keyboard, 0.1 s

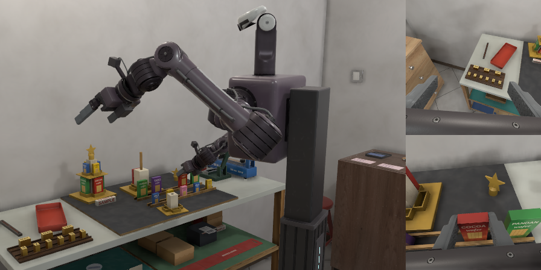R -87 567 1924, -55 56 62, 75 0 67, 44. L -289 184 1142, -71 60 36, 52 11 85, 110. Base. Camera 653, 0 19 98, 100 -1 0

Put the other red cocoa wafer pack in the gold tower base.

R> r8 s1 x2
